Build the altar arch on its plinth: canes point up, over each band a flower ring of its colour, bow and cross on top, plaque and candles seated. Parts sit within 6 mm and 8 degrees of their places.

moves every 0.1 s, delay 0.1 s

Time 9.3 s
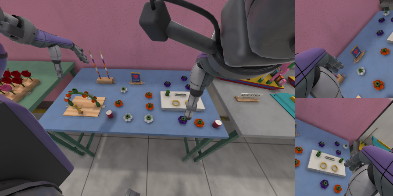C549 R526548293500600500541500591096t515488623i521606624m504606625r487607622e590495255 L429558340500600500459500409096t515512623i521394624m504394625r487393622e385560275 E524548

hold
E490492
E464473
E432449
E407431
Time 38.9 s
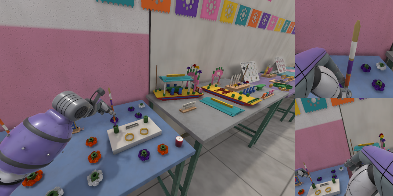C526 R585512285423563509495480598096t515488623i521606624m504606625r487607622e621535200 L456574361550576541558505419000t515463624i516444626m506456567r490459559e409579268 E494526

Lt500501500i500499500r500500501
Lt500502500i500498500
Lt500502500i500497500
Lt500505500i499494500m500500501r500500501
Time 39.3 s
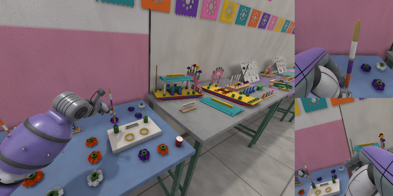C526 R585512285423563509495480598096t515488623i521606624m504606625r487607622e621535200 L456574361550576541558505419001t515465625i516442626m506456567r490459560e409579268 E494526

Lt500510500i499490500m500501503r500501503
Li499491500m500500505r500501504
Lm500500505r500501504
Lm500500502r500500503
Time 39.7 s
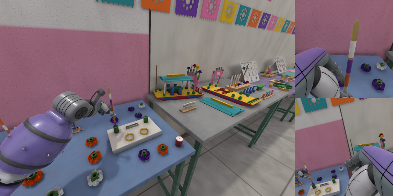C526 R585512285423563509495480598096t515488623i521606624m504606625r487607622e621535200 L456574361550576540558505419014t515474625i515432626m506457571r490460563e409579268 E494526

Lm500500502
Lm500500502r500500501
hold
hold
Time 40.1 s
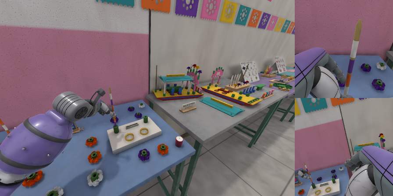C526 R585512285423563509495480598096t515488623i521606624m504606625r487607622e621535200 L456574361550576540558505419016t515475625i515431626m506457574r490460566e409579268 E494526

hold
hold
hold
L490500493e488498492
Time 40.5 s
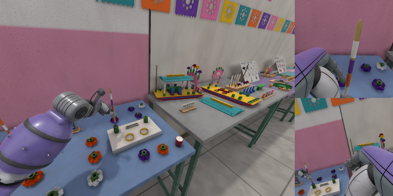C526 R585512285423563509495480598096t515488623i521606624m504606625r487607622e621535200 L456574361550576541558505419016t515475625i515431626m506457574r490460566e409579268 E494526

L478500486t500498499i500503499
L465501487500498500500t501493499i501507499m500500499r500500499
L457502492500497499500t500497500i500503500m499500500r500500501
L453502499500496500500t500496499i500503499r500500499
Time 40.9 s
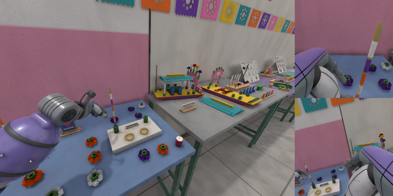C526 R585512285423563509495479598096t515488623i521606624m504606625r487607622e621535200 L445574356550576542560505420010t515471624i516435625m506457574r490460565e400578260 E494526

L453502504500495500500t500501500i500499500m500500501r500500501
L452503506500495500500
L452503506500495500500e486491488
L452503506500494500500
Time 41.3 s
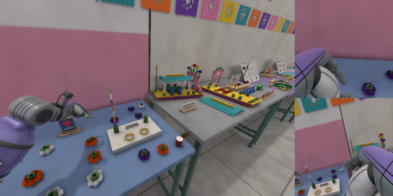C526 R585512285423563509495480598096t515488623i521606624m504606625r487607622e621535200 L424575358547576545565505424010t515471624i516435625m506457574r490460566e393575254 E494526

L452503506500494500500i499500500
L453504507500494501500
L456503506500494501500
L464502504501496500500
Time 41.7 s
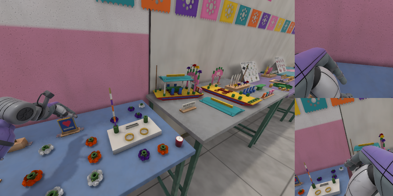C526 R585512285423563509495480598096t515488623i521606624m504606625r487607622e621535200 L403577361543576548571505430011t515471624i515435625m506457574r490460566e390572251 E494526

L474501503501497500500
L486501502
L496500501
hold
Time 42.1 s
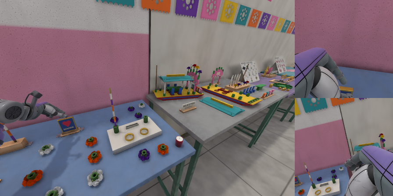C526 R585512285423563509495480598096t515488623i521606624m504606625r487607622e621535200 L393577362541576551574505433011t515471624i515435625m506457574r490460566e390572251 E494526

hold
B500500501
B504496509
B510489523
B516481538
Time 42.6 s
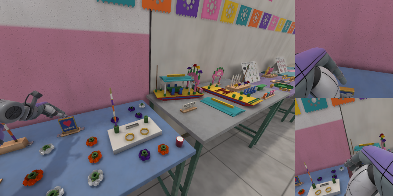C526 R585511285423563509495479598096t515488623i521606624m504606625r487607622e622535203 L393577363541576551574505433011t515471624i515435625m506457574r490460566e390572251 E494526

B522475551
B527471561
B529470565
B528471563
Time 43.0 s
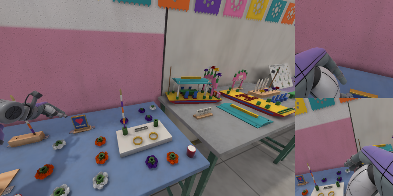C526 R585512285423563509495479598096t515488623i521606624m504606625r487607622e623535205 L393577362541576551574505433011t515471624i515435625m506457574r490460566e390572250 E494526

B525474557
B520478549
B514484535
B508491519
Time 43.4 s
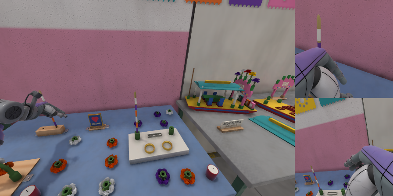C526 R585512285423563509495480598096t515488623i521606624m504606625r487607622e622535202 L393577362541576551574505433011t515471624i515435625m506457574r490460566e390572250 E494526

hold
hold
hold
hold
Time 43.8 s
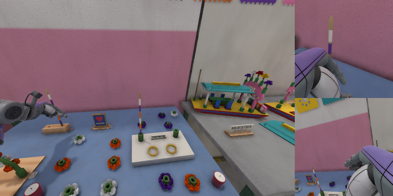C526 R585512285423563509495480598096t515488623i521606624m504606625r487607622e621535200 L393577362541576551574505433011t515471624i515435625m506457574r490460566e390572251 E494526

hold
hold
hold
L488501501500495500500
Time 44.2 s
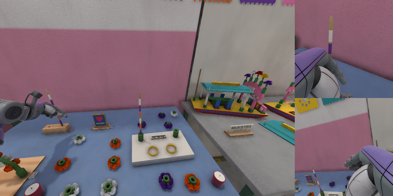C526 R585512285423563509495480598096t515488623i521606624m504606625r487607622e621535200 L393577362541576551574505433011t515471624i515435625m506457574r490460566e390572251 E494526

L475503502500490500500
L465505502500485500500
L460505503500483501500
L464505503500485501500
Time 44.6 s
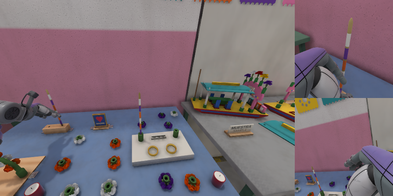C526 R585512285423563509495480598096t515488623i521606624m504606625r487607622e621535200 L379579364530576558586506449011t515471624i515435625m506457574r490460566e390571252 E494526

L474504502500489500500
L486502501500494500500
hold
L499500500
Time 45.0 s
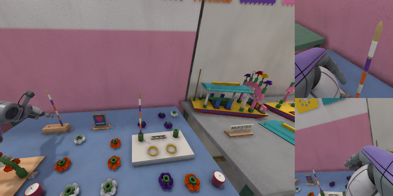C526 R585512285423563509495480598096t515488623i521606624m504606625r487607622e621535200 L371580364524576560590506458011t515471624i515435625m506457574r490460566e391571254 E494526

hold
L501500501
L504500508500499500500
L507500514t500498500i500502500
L508500516t500496500i501505500
L507500514
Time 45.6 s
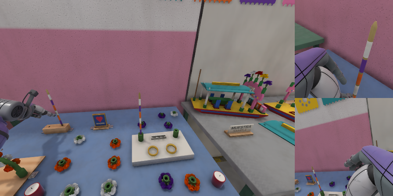C526 R585512285423563509495480598096t515488623i521606624m504606625r487607622e621535200 L373580368523576560591505458009t515470624i515436625m506457574r490460566e394570259 E494526

L504500509t500496500i501505500
Lt500497500i500505500
Lt500497500
Lt499497500i500505500
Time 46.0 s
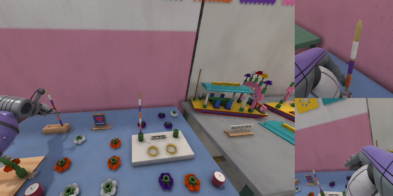C526 R585512285423563509495480598096t515488623i521606624m504606625r487607622e621535200 L375580372523576560591506458002t515466624i516442626m506457574r490460566e396570261 E494526

Lt500496500i501505500
Lt500496500i501505500
Lt500497499i500504498m500500499r500500499
Lt501495498i501506497m500500497r500500497
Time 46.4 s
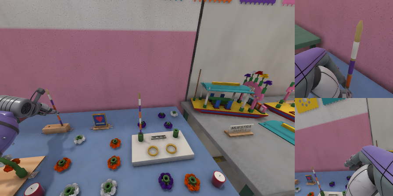C526 R585512285423563509495480598096t515488623i521606624m504606625r487607622e621535200 L375580372523576561591506458000t515464625i516445626m506457574r490460566e396570261 E494526

hold
Lt500492498i501507498m500500497r500500497
L500498500m500500497r500500497
L500488500
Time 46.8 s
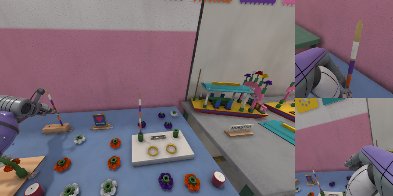C526 R585512285423563509495480598096t515488623i521606624m504606625r487607622e621535200 L375580372523576561591506458000t515464624i516445625m506457571r490460563e396570261 E494526

L500477500t501493498m500500497r500499497
L500470500
L503468499499501500500e497483506
L514469494499506500500m500499498r500499499
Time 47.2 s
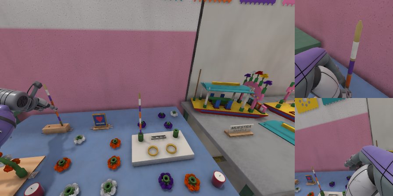C526 R585512285423563509495480598096t515488623i521606624m504606625r487607622e621535200 L375570372523576561591505458000t515464624i516445626m506457568r490459560e395565263 E494526

L526471488500512500500
L537476486500515500500
L545479487500517500500
L550483490500516500500
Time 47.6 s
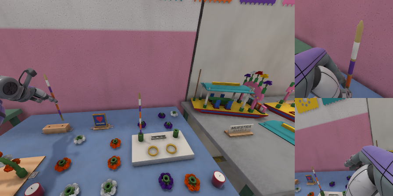C526 R585512285423563509495480598096t515488623i521606624m504606625r487607622e621535200 L388558367533577555582506443000t515463624i516445626m506455566r490458559e393563261 E494526

L551484492500514500500
L552485494500513499500
L552487496499511499500e508497511
L554488498499510500500e510496514
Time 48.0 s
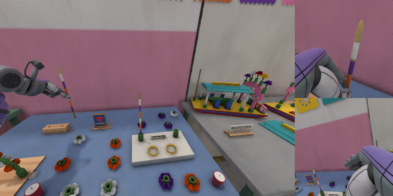C526 R585512285423563509495480598096t515488623i521606624m504606625r487607622e621535200 L411551363544576547569506427000t515463624i516445626m506455566r490458559e395563264 E494526

L554488499500510500500
L553489500500509499500
L553490501500508499500
L554491502500507500500
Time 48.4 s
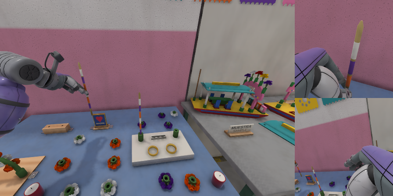C526 R585512285423563509495480598096t515488623i521606624m504606625r487607622e621535200 L435546362550577541558505419000t515463624i516445626m506455566r490458559e403562272 E494526

L554491503500506500500
L554491504500506500500
L554492504500506500500e526491519
L554494503500505500500e527491518
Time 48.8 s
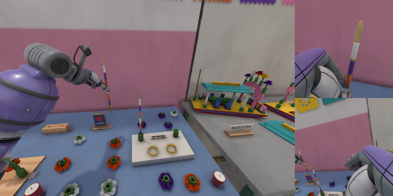C526 R585512285423563509495480598096t515488623i521606624m504606625r487607622e621535200 L459542363553577536550505414000t515463624i516445626m506455566r490458559e414559281 E494526

L554495503500505499500e529492517
L555496502500506499500
L553498502500505500500
L555501500500505500500
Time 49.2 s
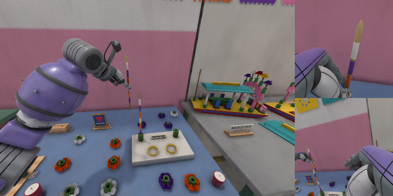C526 R585512285423563509495480598096t515488623i521606624m504606625r487607622e621535200 L483540364556577531543505410000t515463624i516445626m506455566r490458559e428556288 E494526

L555504499500505500500
L553507498500506500500
L552511496500506499500e529500505
L551516493501505499500e528504503
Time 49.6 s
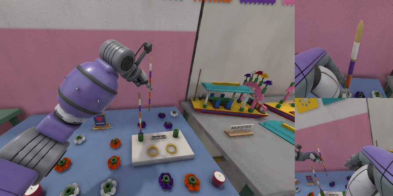C526 R585512285423563509495480598096t515488623i521606624m504606625r487607622e621535200 L507543363559577526535505406000t515463624i516445626m506455566r490458559e442555292 E494526

L550521491501505500500e526509500
L546529488500505500500e523514498
L539532486500505500500e514513497
L529531486500504500500e504510497
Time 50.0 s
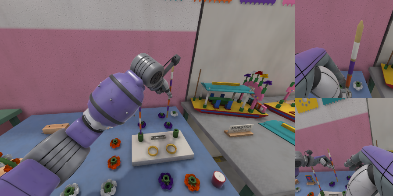C526 R585512285423563509495480598096t515488623i521606624m504606625r487607622e621535200 L528553358560577522528505404000t515463624i516445626m506455566r490458559e451560291 E494526

L518524489e500508497
L508514494
hold
hold
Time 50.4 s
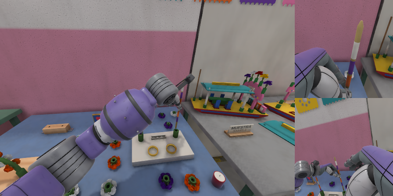C526 R585512285423563509495480598096t515488623i521606624m504606625r487607622e621535200 L534562354561577520526505404000t515463624i516445626m506455566r490458559e452563290 E494526

hold
L499502498499501499500
L499503496
L500502497499500499500
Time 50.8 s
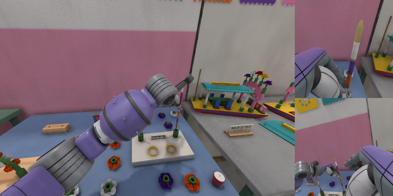C526 R585512285423563509495480598096t515488623i521606624m504606625r487607622e621535200 L534563354562576519525504403000t515463624i516445626m506455566r490458559e451564290 E494526

L500501499
hold
hold
L500504500
L500509500
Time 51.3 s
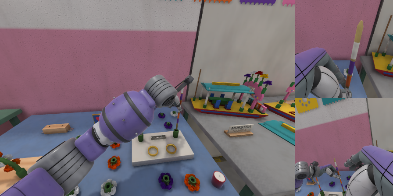C526 R585512285423563509495480598096t515488623i521606624m504606625r487607622e621535200 L534563353562576519525503403000t515463624i516445626m506455566r490458559e451564290 E494526

L500514500
L500518500
L500520500
L500519500501500500500
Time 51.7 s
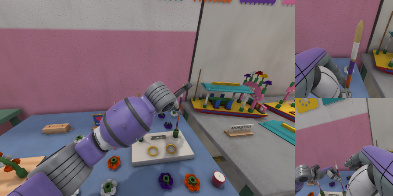C526 R585512285423563509495480598096t515488623i521606624m504606625r487607622e621535200 L534570353562576519525503403000t515463624i516445626m506455566r490458559e450569288 E494526

L500512500
L500504500
hold
hold
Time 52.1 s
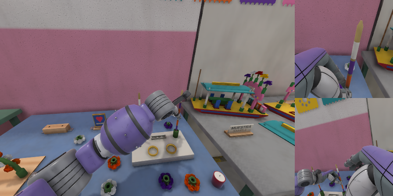C526 R585512285423563509495480598096t515488623i521606624m504606625r487607622e621535200 L534574353562576519525504403000t515463624i516445626m506455566r490458559e450571287 E494526

hold
L500501500t502495499i501505499
Lt500498500i500502500
L500501500t500501500i500499500
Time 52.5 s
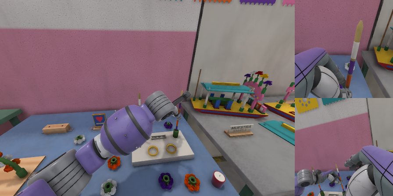C526 R585512285423563509495480598096t515488623i521606624m504606625r487607622e621535200 L534574353562576519525504403000t516464625i516445626m506456566r490458559e450571287 E494526

L500501500
Lt500502499i500498499
Lt500502500i500497500
Lt500506500i499492500m500500501r500500501
